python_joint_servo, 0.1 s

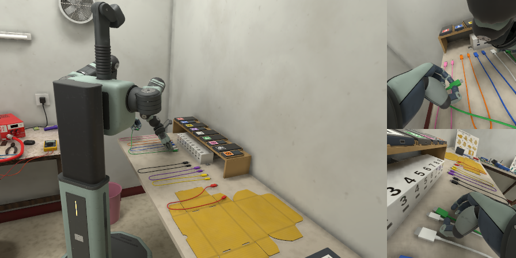R joints 99 -19 24 81 69 -38 147, 417 -189 14, 28 -41 -87, -81 -58 1, 14, tips 14 21 91, 14 58 91, 5 37 62, -9 34 55. L joints 117 -7 -15 114 -55 23 -16, 450 73 73, -18 -48 -86, -94 34 1, 3, tips 15 -27 90, 15 -48 91, 6 -38 52, -9 -36 47. Torso joints 748. Base. Camera -873 -731 647, 90 29 -33, 33 -94 8
right.servo_j([1.728, -0.328, 0.414, 1.417, 1.202, -0.662, 2.571])
right.gripper.move(0.014)
right.move_thumb(0.014, 0.021, 0.091)
right.move_index(0.014, 0.058, 0.091)
right.move_middle(0.005, 0.037, 0.062)
right.move_ring(-0.009, 0.034, 0.055)
left.servo_j([2.038, -0.125, -0.255, 1.990, -0.963, 0.395, -0.274])
left.gripper.move(0.003)
left.move_thumb(0.015, -0.027, 0.090)
left.move_index(0.015, -0.048, 0.091)
left.move_middle(0.006, -0.038, 0.052)
left.move_ring(-0.009, -0.036, 0.047)
torso.move(0.748)
base.move(0.000, 0.000, 0.000)

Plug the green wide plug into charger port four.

right.servo_j([1.704, -0.329, 0.389, 1.395, 1.193, -0.650, 2.556])
right.move_middle(0.005, 0.036, 0.061)
left.servo_j([2.038, -0.125, -0.255, 1.990, -0.964, 0.395, -0.275])
left.gripper.move(0.000)
left.move_thumb(0.016, -0.033, 0.087)
left.move_index(0.016, -0.042, 0.088)
